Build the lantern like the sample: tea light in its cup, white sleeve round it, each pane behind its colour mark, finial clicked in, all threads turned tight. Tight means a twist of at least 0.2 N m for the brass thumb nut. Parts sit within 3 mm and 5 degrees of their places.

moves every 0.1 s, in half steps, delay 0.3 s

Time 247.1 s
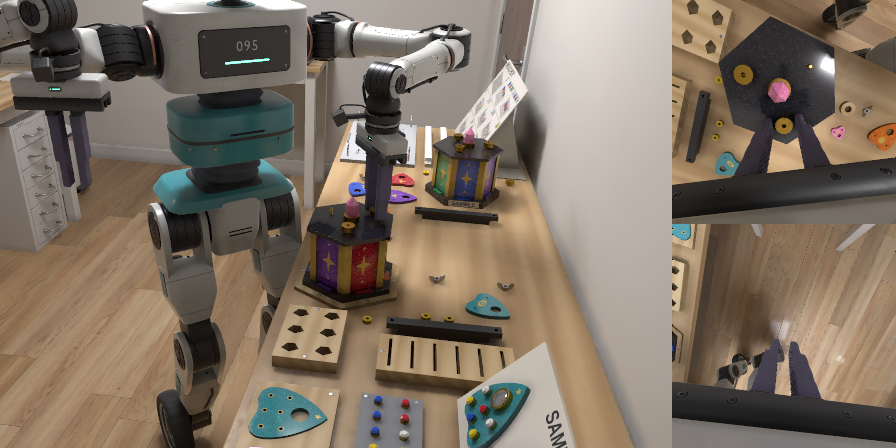C527 R399600476500600500400500496016e335556508 L526633522500600500453500588024e566562586

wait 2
L500500500500546500500
L500500500500592500500
L500500500500610500500
L500500500500612500500e499498498
L498500501500612500500
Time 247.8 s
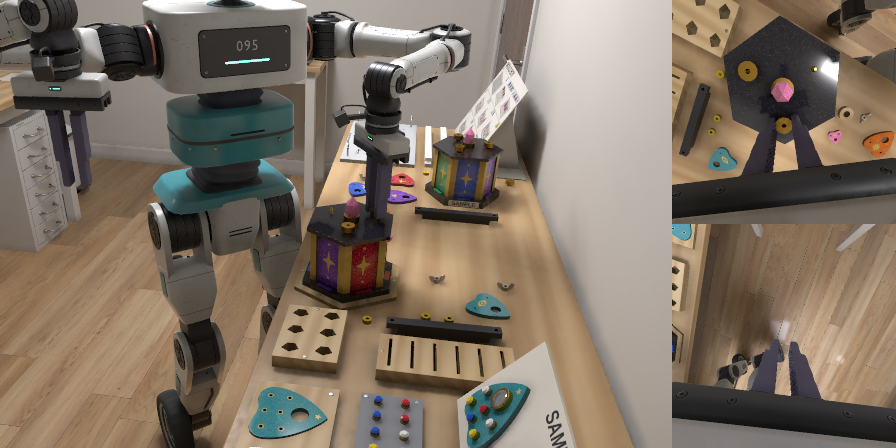C527 R399600476500600500400500496016e335556508 L526633522500600500471500596023e566562586

L498500501500612500500
L498500501500612500500
L498500501500612500500
L500500500500612500500
L501500502500612500500e499498498
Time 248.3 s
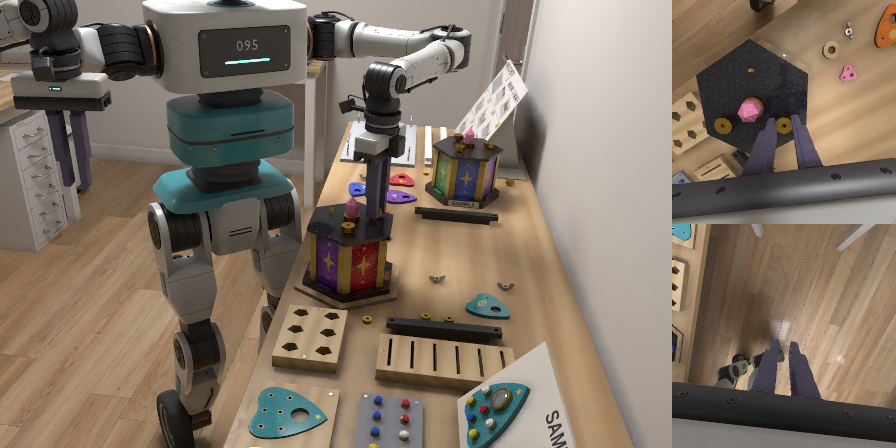C527 R399600476500600500400500496016e335556508 L526633522500600500568500573023e566563586

L501500502500612500500
L501500502500612500500
L501500502500612500500
L501500502500610500500
L501500502500610500500
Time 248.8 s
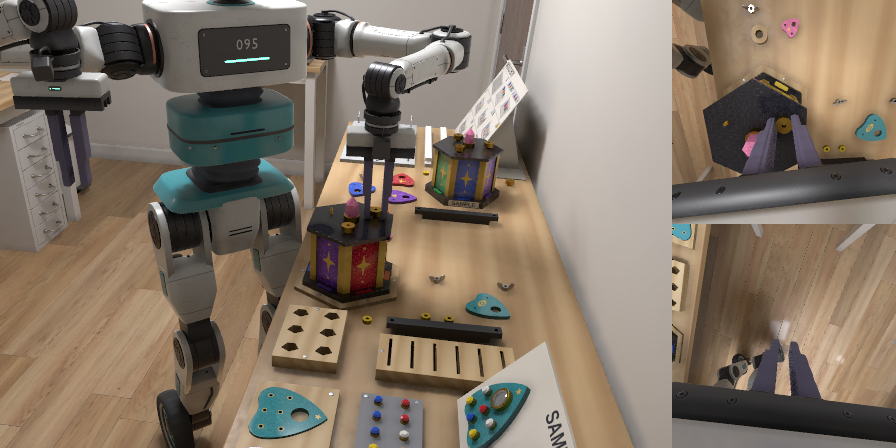C527 R399600476500600500400500496016e335556508 L525633522500600500597500477023e566563586

Re500502500 L501500502500612500500e500494500
L501500502500612500500
L501500502500612500500
L501500502500612500500
L500500500500612500500
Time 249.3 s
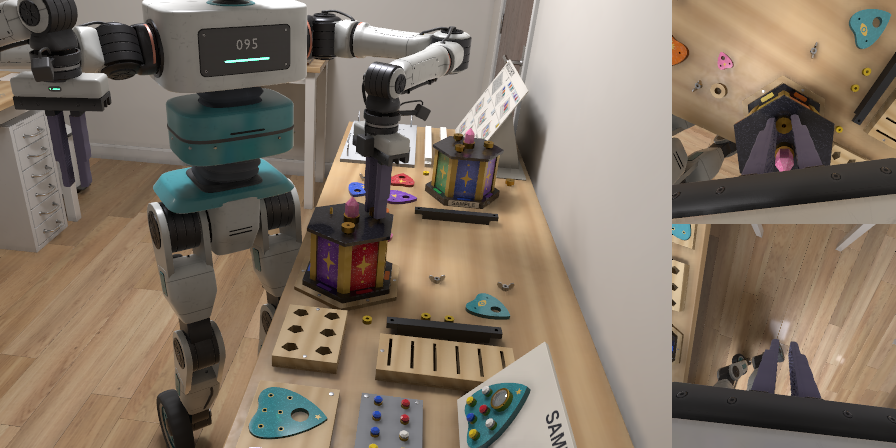C527 R399600476500600500400500496016e335556508 L525633522500600500529500404023e566563586

L500500500500612500500
L502500499500612500500
L500500500500612500500e499498498
L500500500500610500500
L500500500500610500500
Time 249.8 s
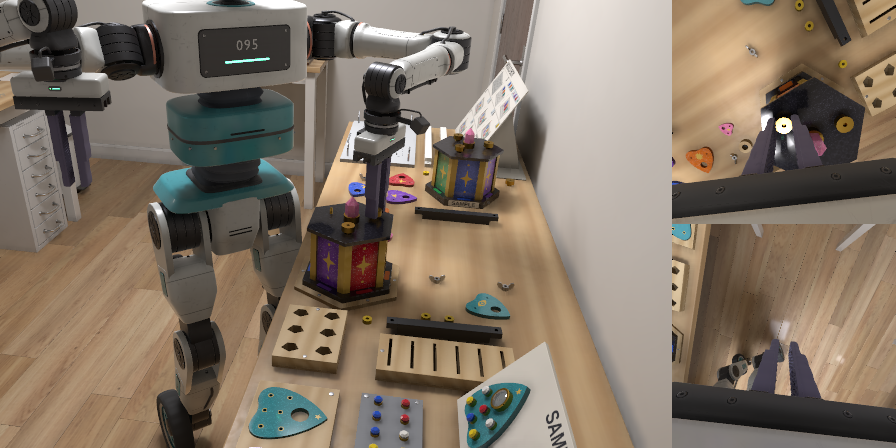C527 R399600476500600500400500496016e335556508 L525633522500600500432500427023e566564586

L500500500500604500511
L500500500500564500500
L500500500500512500500
L500500500500454500500
Re500502500 L500500500500410500500e500494500
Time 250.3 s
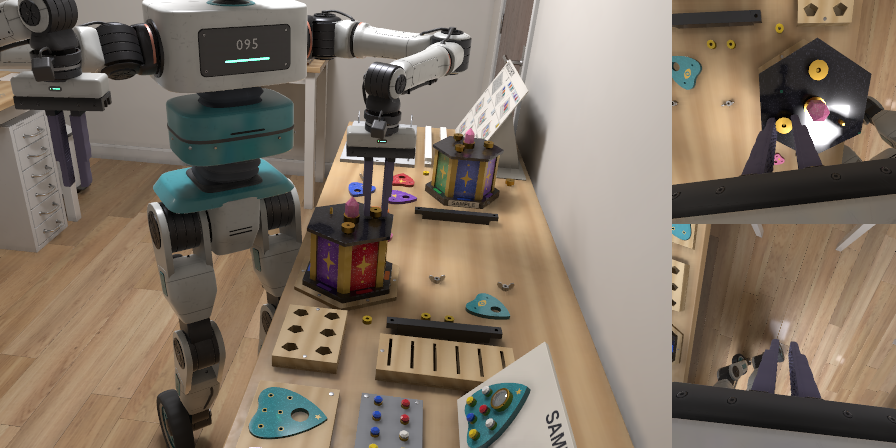C527 R399600476500600500400500496016e335556508 L526633523500600500401500516025e566564586

L500500500500392500500
L500500500500390500500
L500500500500388500500
L500500500500388500500
L500500500500388500500e499496498
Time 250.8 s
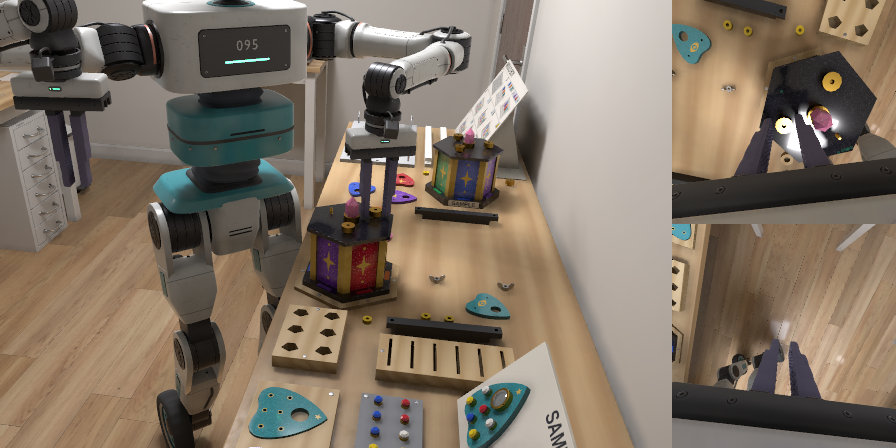C527 R399600476500600500400500496016e335556508 L526633523500600500411500455034e566564586

L500500500500388500500
L500500500500388500500
L500502500500390500500
Re500502500 L500500500500390500500e500496500
L500500500500388500500
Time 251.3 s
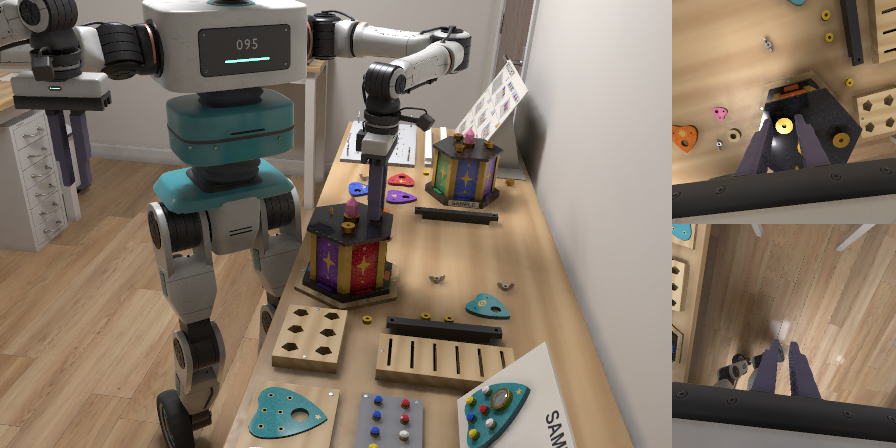C527 R399600476500600500400500496016e335556508 L526633523500600500494500400034e566563586

L500500500500388500500
L500500500500388500500
L500500500500388500500
L500500500500388500500e499496498
L500500500500390500500
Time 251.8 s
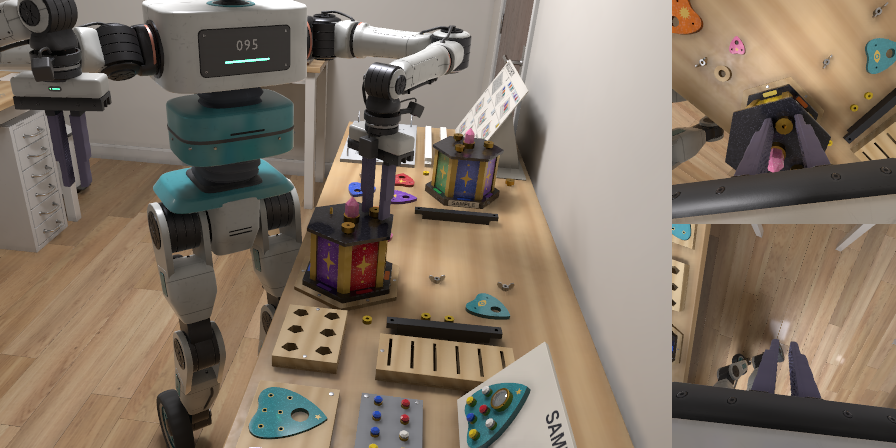C527 R399600476500600500400500496016e335556508 L526633523500600500583500445034e566563586

L500500500499390498500
L500500500500388500500
Re500502500 L500498500500388500500e500494500
L500500500500388500500
L500500500500388500500
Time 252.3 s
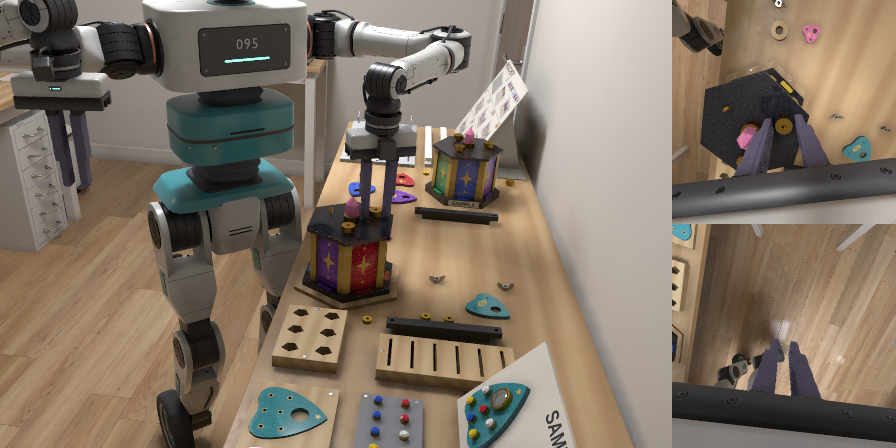C527 R399600476500600500400500496016e335556508 L526633523500600500590500544034e566563586

L500500500500388500500
L500500500500388500500
L500500500500390500500e498496497
L500500500500396500480
L499500498500432500500
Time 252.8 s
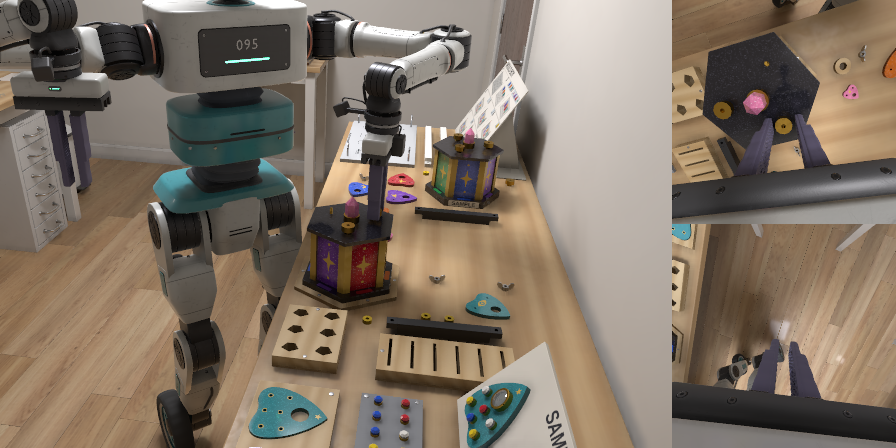C527 R399600476500600500400500496016e335556508 L526633523500600500506500600034e566563586

L500500500501472502500
hold
hold
hold
hold
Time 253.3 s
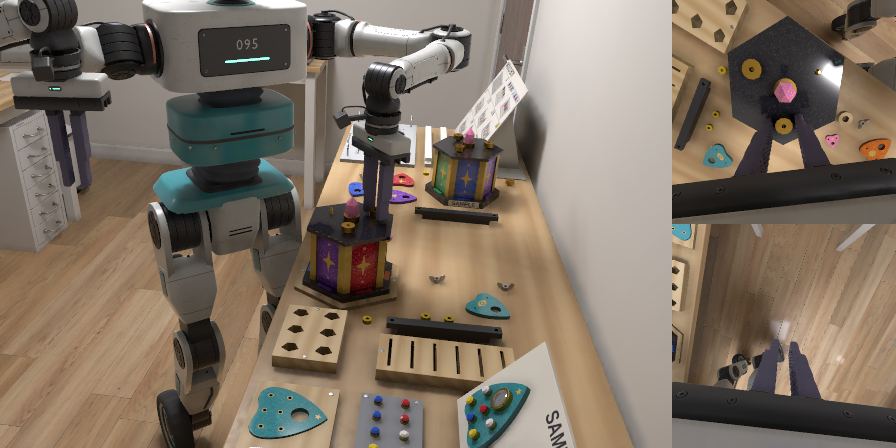C527 R399600476500600500400500496016e335556508 L526633522499600500446500584024e566562586

hold
L500500500500546500500
L500500500500592500500
L500500500499610498500
Re500502500 L500500500499610498500e500496500
L500500500500610500500
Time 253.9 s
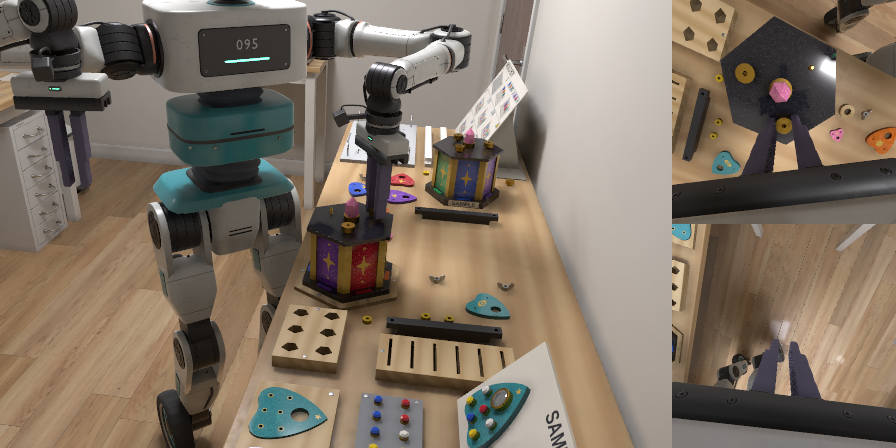C527 R399600476500600500400500496016e335556508 L526633522499600500477500597023e566563586

L500500500500610500500
L500500500500612500500
L500500500500612500500
L500500500500610500500
L500500500498610501500e500498500
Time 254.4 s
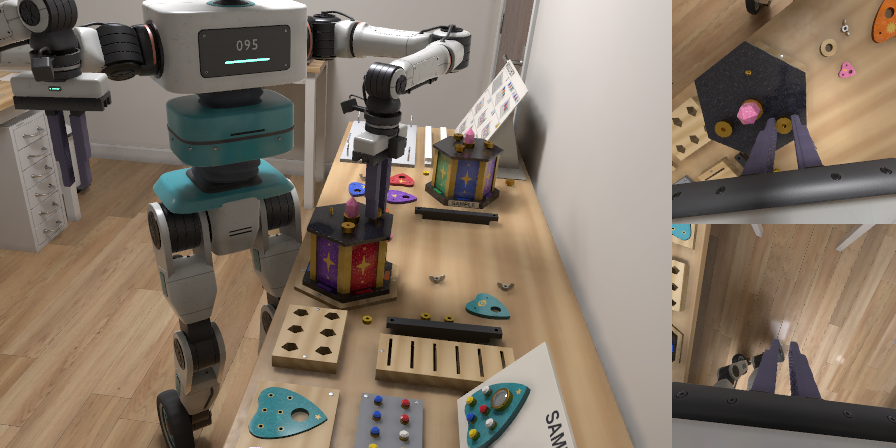C527 R399600476500600500400500496016e335556508 L526633522500600500572500569023e566563586

Re500502500 L500500500498610501500
L500500500500610500500e500500500
L500500500500610500500
L500500500500612500500
L500500500500612500500
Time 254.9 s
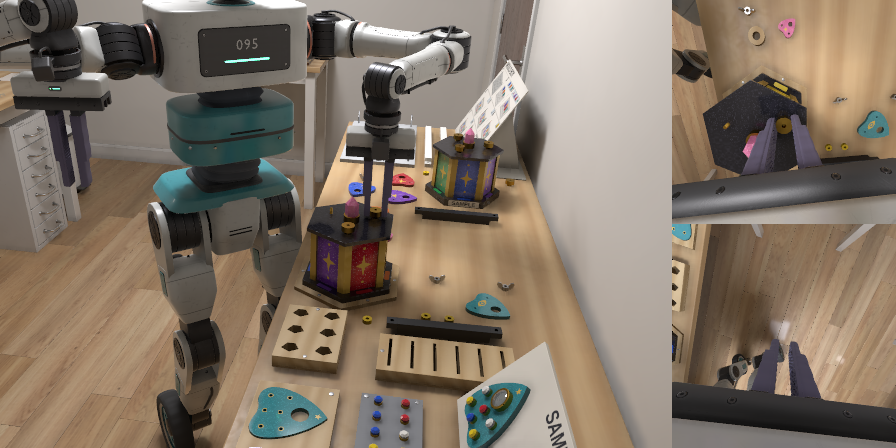C527 R399601476500600500400500496016e335556508 L526633522500600500596500474023e566563586

L500500500500610500500
Re500502500 L500500500500610500500e501496502
L500500500500610500500
L500500500500612500500
L500500500500612500500
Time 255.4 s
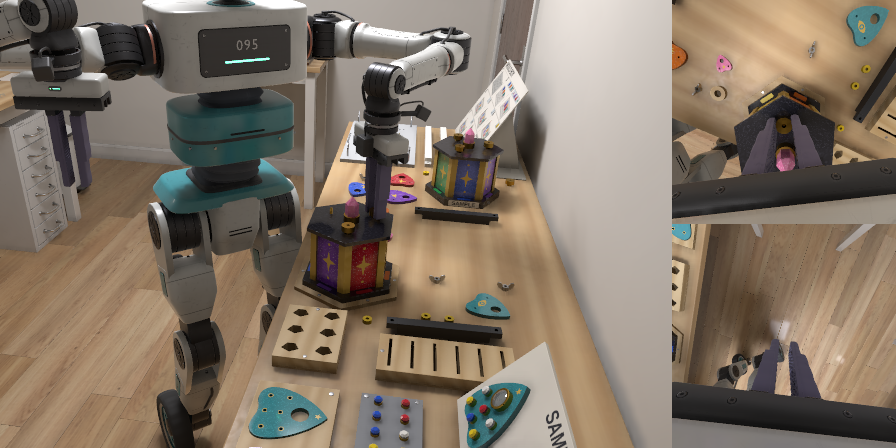C527 R399600476500600500400500496016e335556508 L525633522500600500526500404023e566563586

L500500500500612500500
L500500500500604500500
L500500500500566500500
L500500500500526500500
hold
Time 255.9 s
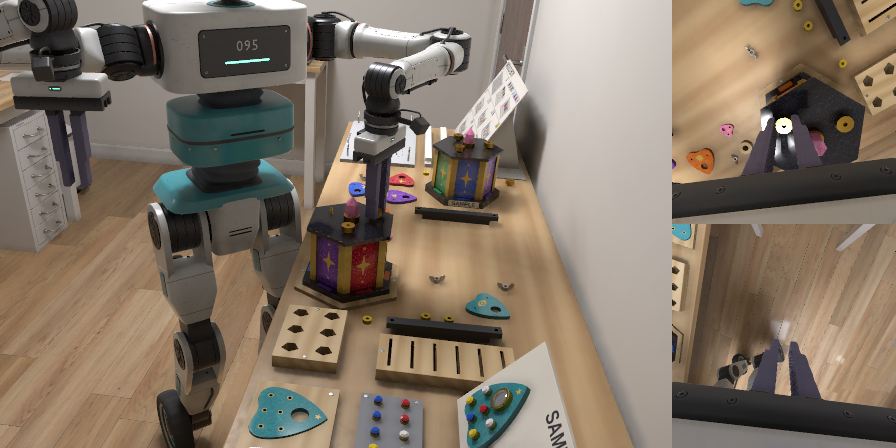C527 R399600476500600500400500496016e335556508 L525633522500600500433500426023e566564586

hold
L500500500500542500500e498494497
L500500500500572500500
L500500500500554500500
L500500500500524500500
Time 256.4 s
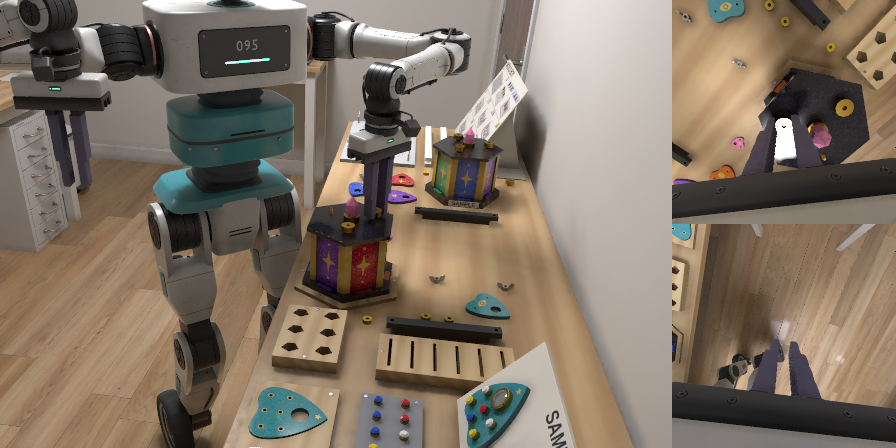C527 R399600476500600500400500496016e335556508 L526633522500600500419500442023e566564586

hold
hold
L501500502500540500500
L501502502500572500500
L501502502500556500500
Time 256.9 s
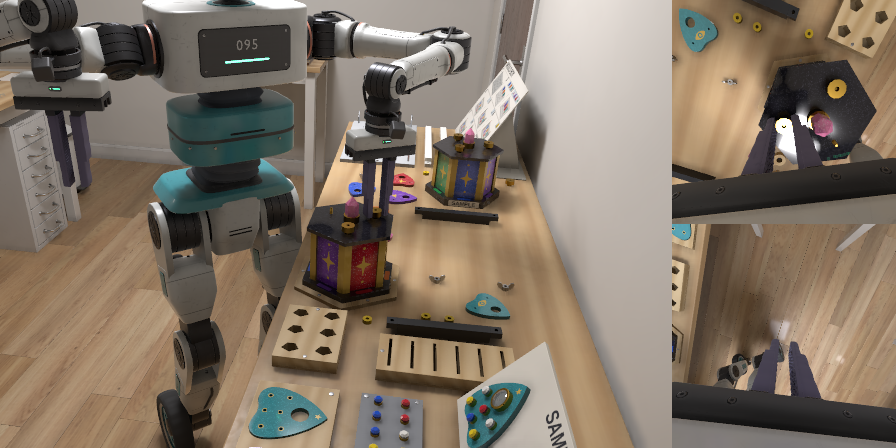C527 R399600476500600500400500496016e335556508 L526633522500600500407500462024e566564586

hold
L500500500
hold
L500500500502502499510
L500500500500502500509
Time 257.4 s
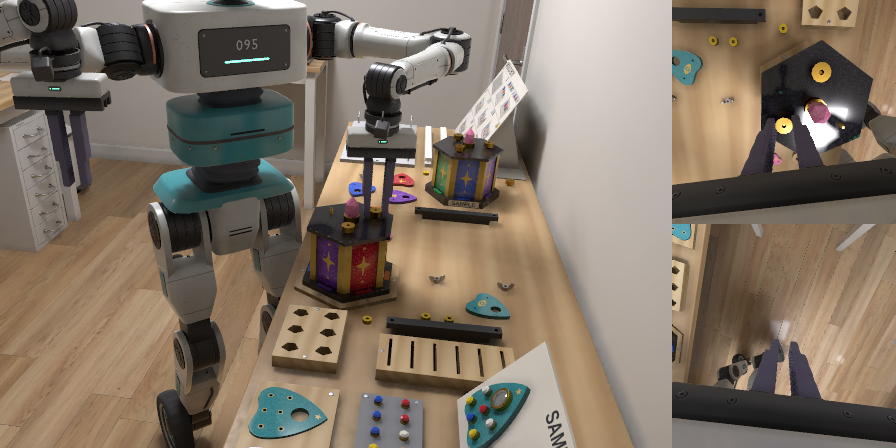C527 R399600476500600500400500496016e335556508 L526633522500600500400500496025e566564586

hold
hold
L500496500
L500478500
L501458502
L506454506500498500500
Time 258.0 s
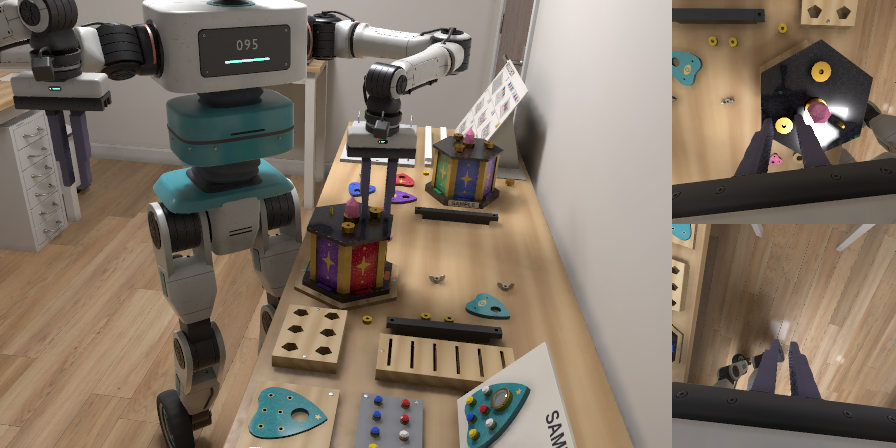C527 R399600476500600500400500496016e335556508 L526633523500600500400500496034e566564586

L515460516502494499500
L538470540502484499500
L558478565500476500500
L572486582500472500500e532490605
L578490588500470500500
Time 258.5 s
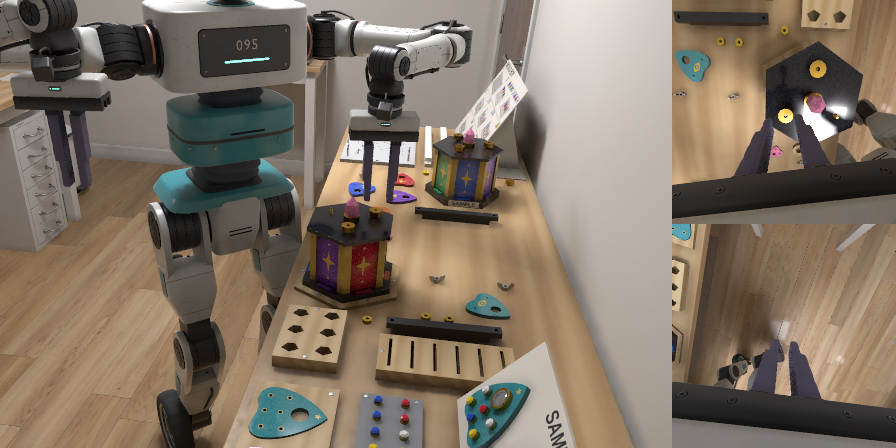C527 R399600476500600500400500496016e335556508 L528623525500600500400500493034e568560591

L579492589501468502500
L579492589503468501503
L580492591502468499500
L580490591502468499500
L579490589502468499500
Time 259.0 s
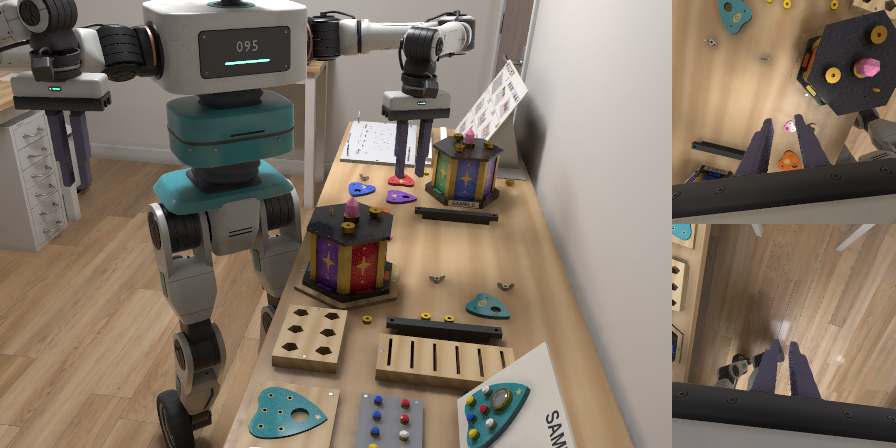C527 R399600476500600500400500496016e335556508 L548620548499600499406499466034e574560622

L581492588502468499500
L581492588502468499500
L580492591502468499500
L580492591502468499500
L579492589502468499500
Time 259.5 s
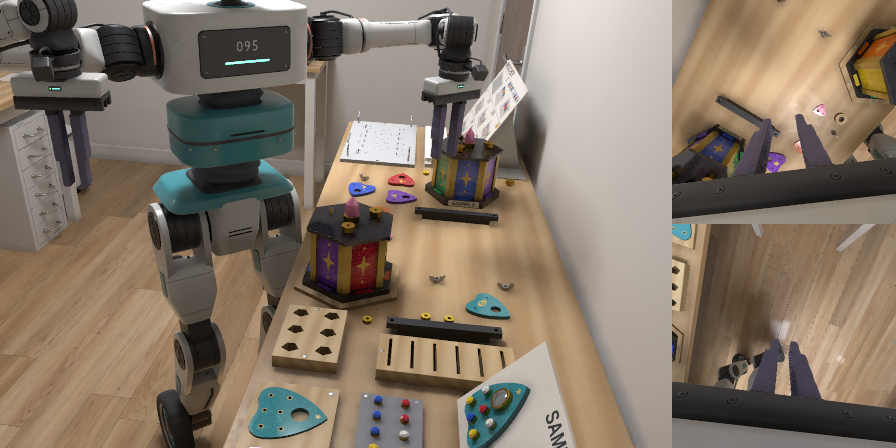C527 R399600476500600500400500496016e335556508 L570617572500600499421499439037e569563649

L581492588502470499500
L581490588502470499500
L580490591500468500500
Re499500498 L582492590502468499503e485510521
L581492588502468499500
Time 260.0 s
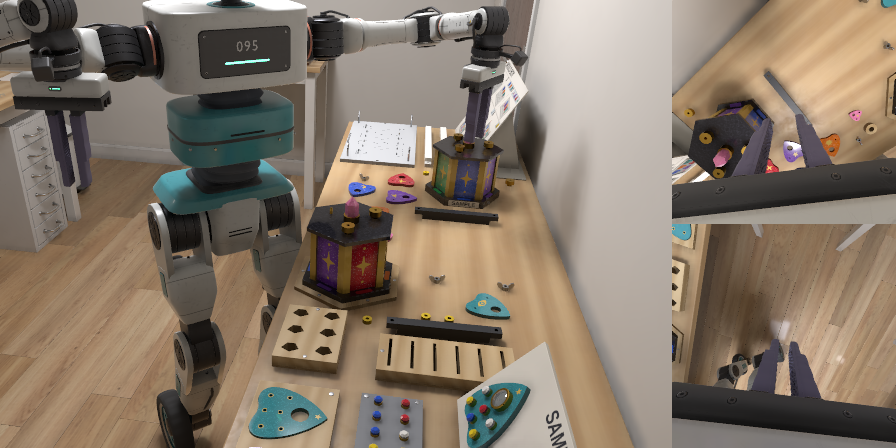C527 R399600476500600500400500496016e335556508 L592615597500600500442500419037e561565664

L580492587502468499500
L577492586502470499500
L572492578501472497500
L555494560501478497500
L537496538503486498500
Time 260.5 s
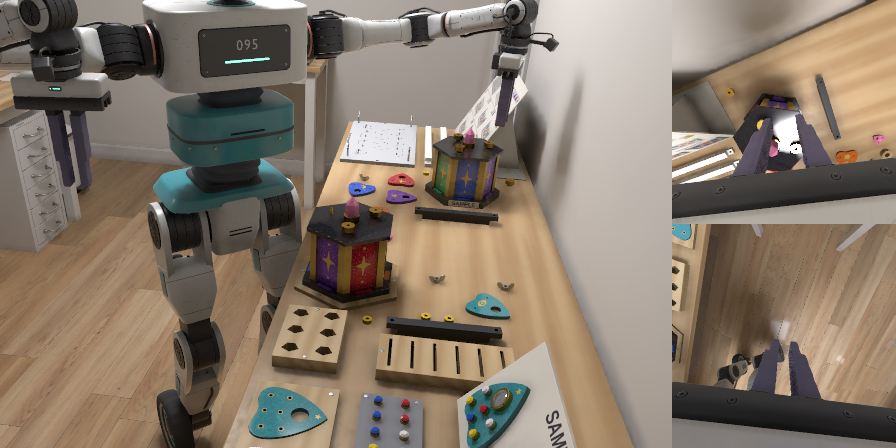C527 R399600476500600500400500496016e335556508 L613613622499600500469499405039e559566667

L520498516503494498500
hold
hold
hold
L506520506505492497500
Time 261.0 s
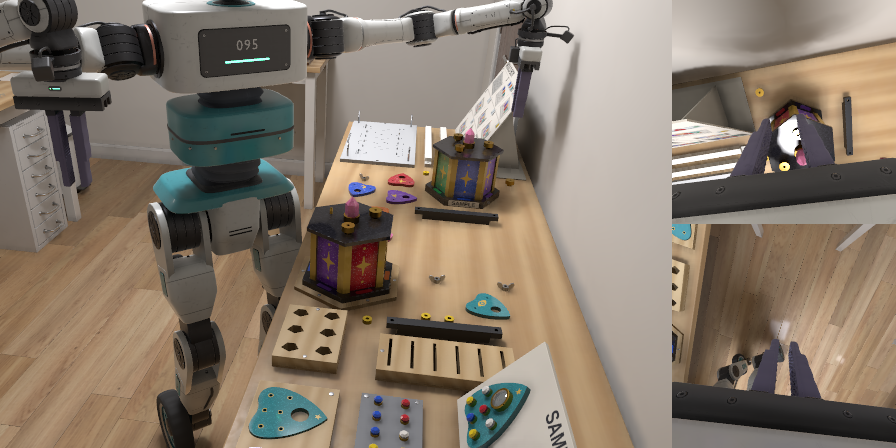C527 R399600476500600500400500496016e335556508 L624612633499600500483500401040e560565665

L511544514510484493497
L516562521513480491500
L518572524515476490500
L517576522513478491500
L515574524512482492500e501506494
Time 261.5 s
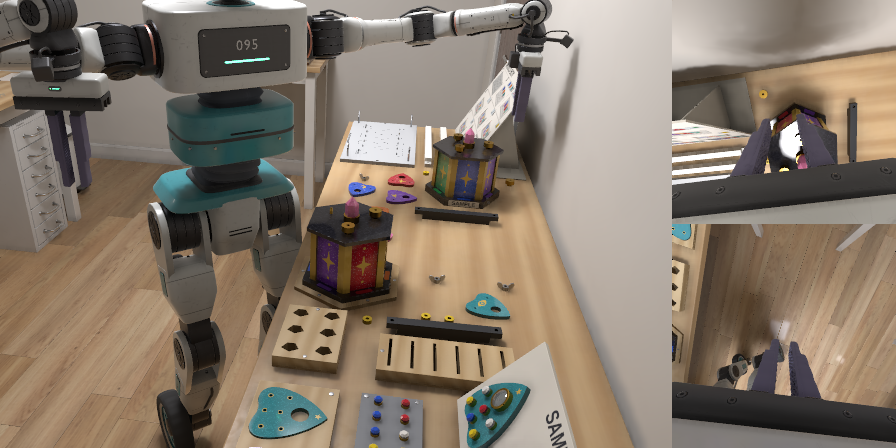C527 R399600476500600500400500496016e335556508 L626618635502600506491506401040e559565667

L514572522508486495500e503506493
L510568520505490497500e505502492
L508566519e505500492
L508566519502498499500e503502491
L509564518e507504488
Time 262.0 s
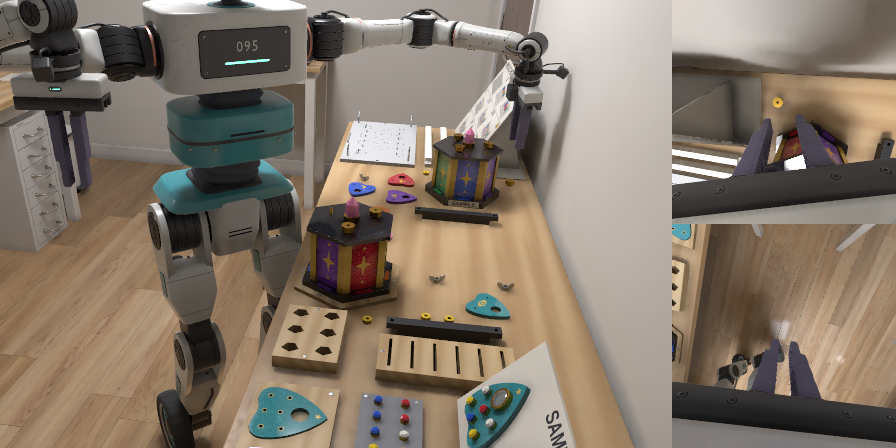C527 R399600476500600500400500496016e335557508 L630638641507598518509517402037e560566665

L507562515
L506552513
L505538511
L504520507
hold
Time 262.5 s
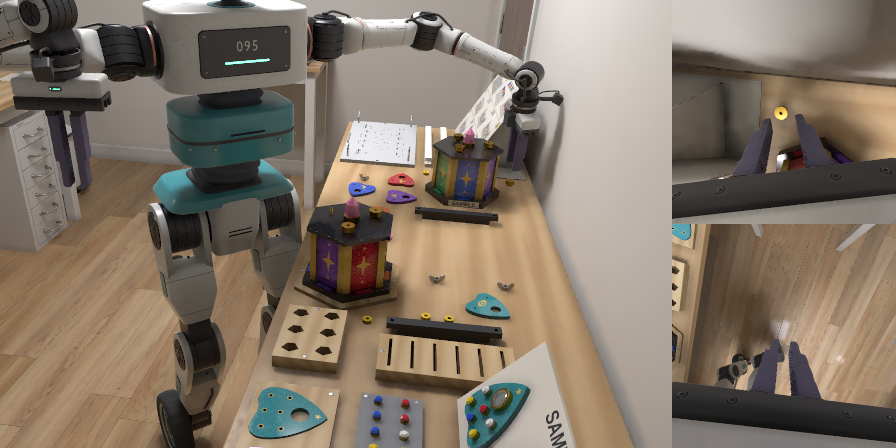C527 R399600476500600500400500496016e335557508 L632656646506598519511518402037e562567662

L499500498
hold
L500502500
L502518506
L500534512500500500497
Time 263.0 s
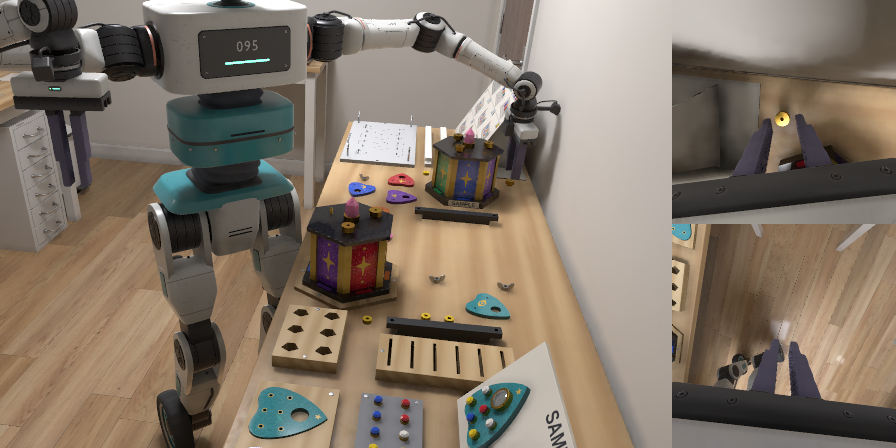C527 R399600476500600500400500496016e335557508 L632659647507598519511518402037e563567661

L500536512
L502530506
L501516502
L500504500
hold
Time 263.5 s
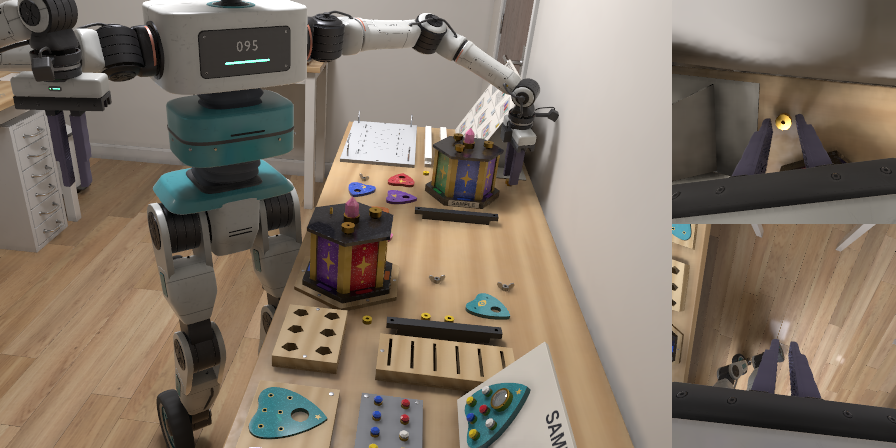C527 R399600476500600500400500496016e335557508 L633666649507598519511518402034e564567659

L500500500500500500481
hold
L500500500
hold
hold
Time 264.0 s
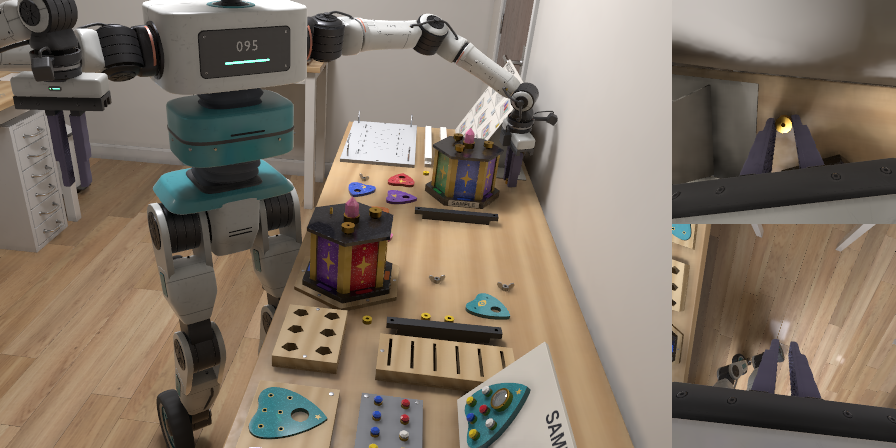C527 R399600476500600500400500496016e335557508 L633667649507598519511518402023e564568658

hold
L498476494
L496448486
L490416478
L489396472
L488384470
L485382467
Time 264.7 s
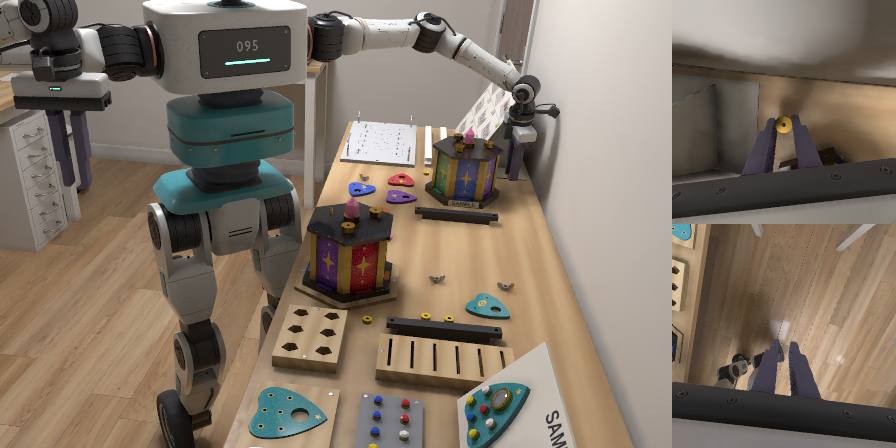C527 R399600476500600500400500496016e335557508 L632657647507598519510518402023e562566663

Re500498500 L481386463498498501500e498504504
L473394458496498500500
L454416447491494501500
L432442435487488501500
L415466424486476500500
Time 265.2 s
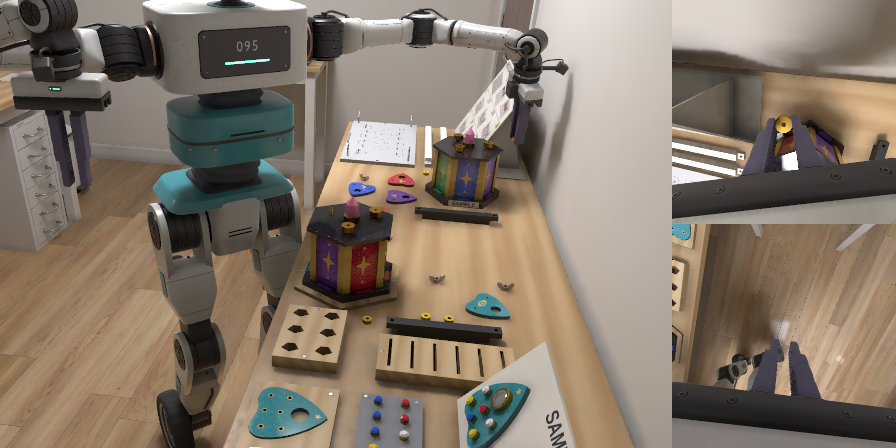C527 R399600476500600500400500496016e335556508 L627626637508598517512516402023e559566667

L407482419487462499500
Re500498500 L404496417490444499500e498508501
L402504415494430502500
L403506413497422502500
L401508414497420502500
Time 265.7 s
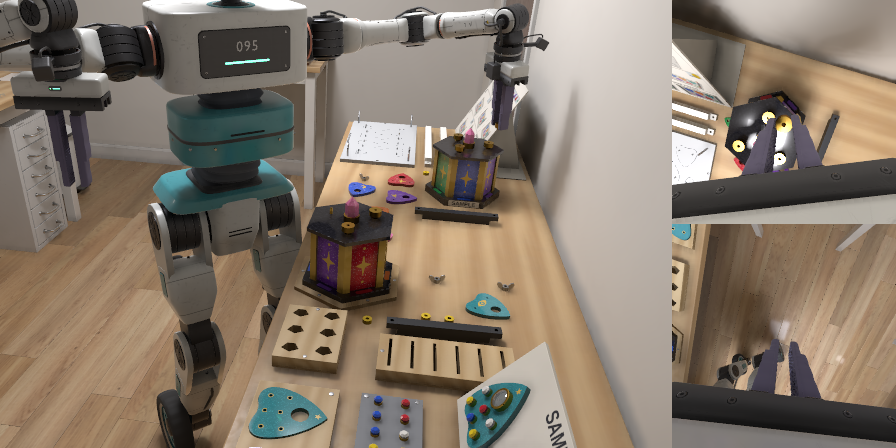C527 R399600476500600500400500496016e335556508 L605617618507599509540505409023e556567670

L401508414498420501500
L402508415498420501500
L402508415498420501500
L401508414498418501500
L401508414498418501500
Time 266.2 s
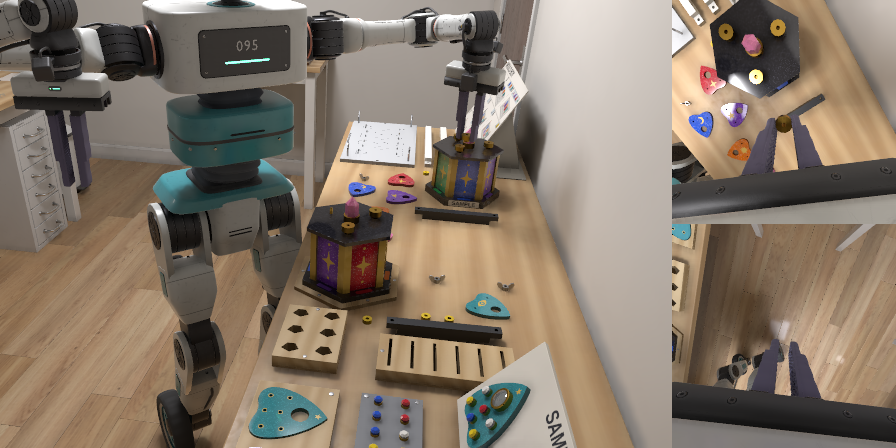C527 R399600476500600500400500496016e335556508 L580618595502599510591502459023e563565660

L401506414498420501500e528486422
L403506413498420501500e527482416
L404506414498420501500e521484403
L404508414500420500500e517486401
L404508414500420500500e509482396
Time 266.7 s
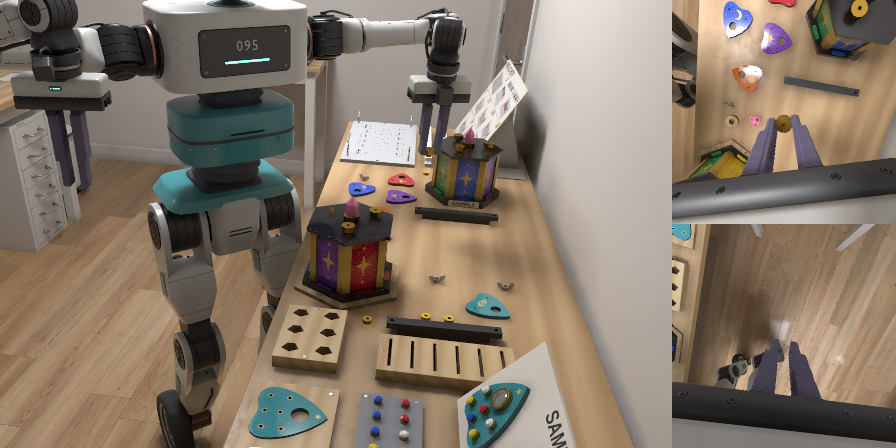C527 R399600476500600500400500496016e335556508 L554620572496600508595501533023e572561640

L404506414500420500500
L404506414500420500500
L406506413498418501500
L407506415498420501500
L412506419501422502500
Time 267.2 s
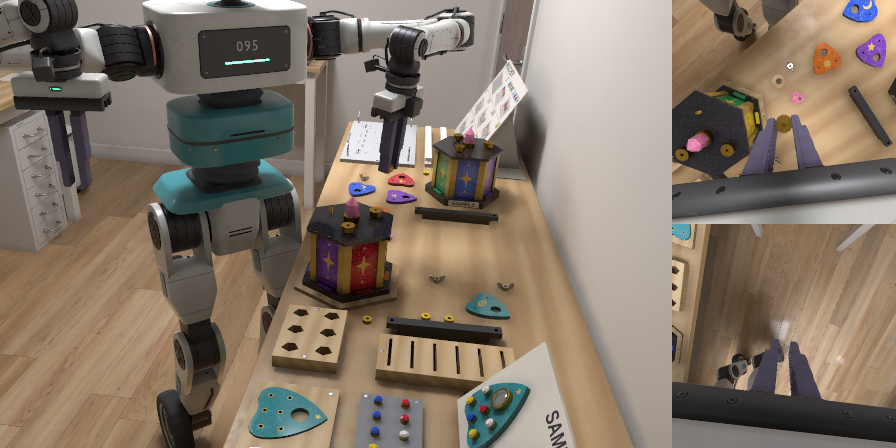C527 R399600476500600500400500496016e335556508 L528621549493600504548500588023e573557610

L418506425501428502500
L436504441498444501500
L458502461498462501500e475488457
L480500480498482501500
L494500494500494500500
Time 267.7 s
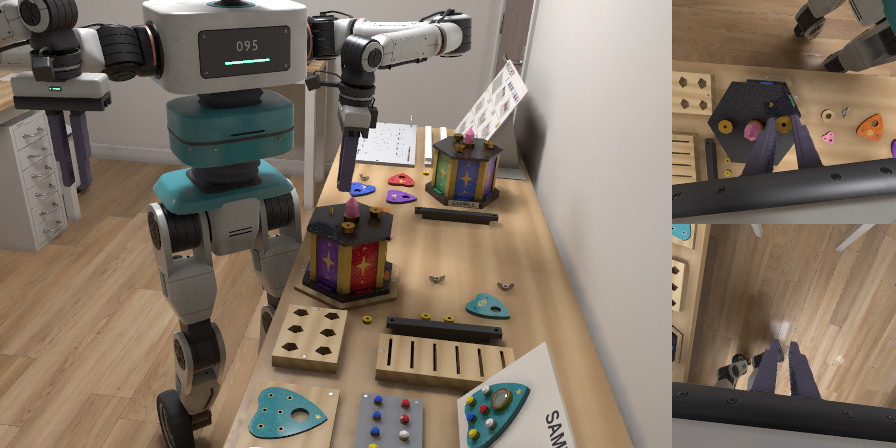C527 R399600476500600500400500496016e335556508 L506623529492600499483499599023e564555583

hold
hold
L502512499
L502526499
L502530499
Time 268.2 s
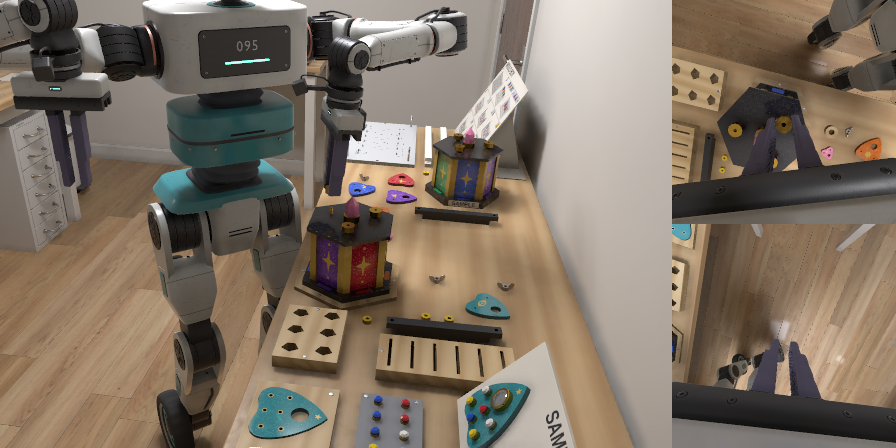C527 R399600476500600500400500496016e335556508 L503623526492600498475500597023e562553581

L500526500
L500514500
L500504500
L500500500
hold
